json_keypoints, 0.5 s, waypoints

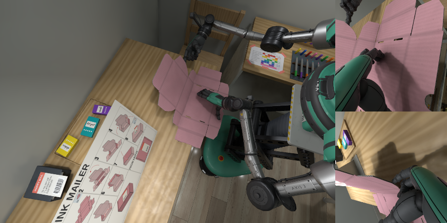R 548 -155 928, -22 97 10, 51 20 -84, 67, tips 15 -12 123, 14 97 125, 6 43 75, -10 40 66, -22 39 60. L 368 11 799, 17 21 -96, -74 67 1, 96, tips 15 36 106, 21 -130 107, 4 -131 108, -13 -131 105, -31 -124 85. Base. Camera 472 417 1570, 11 -36 -93, -93 -36 2
{"right": {"points": [574.3, -271.0, 916.1, 525.3, -163.2, 964.0, 570.0, -145.8, 891.2], "thumb": [15.1, -12.2, 123.0], "index": [14.4, 96.6, 125.4], "middle": [6.2, 43.4, 74.6], "ring": [-10.0, 39.9, 66.2], "little": [-21.6, 39.2, 59.7]}, "left": {"points": [347.2, -14.1, 914.9, 325.0, 49.8, 800.1, 410.8, -28.2, 798.7], "thumb": [15.1, 36.4, 106.3], "index": [21.2, -130.2, 106.7], "middle": [4.3, -130.8, 108.4], "ring": [-12.6, -130.8, 104.6], "little": [-30.7, -123.9, 84.8]}, "base": [0.0, 0.0, 0.000]}

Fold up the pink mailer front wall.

{"right": {"points": [516.4, -287.8, 849.5, 483.1, -175.7, 902.5, 531.2, -162.5, 825.7], "thumb": [14.9, -12.0, 123.1], "index": [15.4, 105.4, 123.4], "middle": [6.4, 43.4, 75.3], "ring": [-10.3, 40.1, 66.7], "little": [-21.3, 38.5, 59.8]}, "left": {"points": [350.8, -18.1, 902.1, 322.9, 52.1, 792.3, 408.3, -25.7, 782.1], "thumb": [15.8, 36.5, 106.3], "index": [29.3, -117.2, 114.7], "middle": [4.4, -130.7, 108.5], "ring": [-12.6, -130.3, 105.2], "little": [-30.9, -124.6, 83.7]}, "base": [0.1, 0.0, 0.000]}
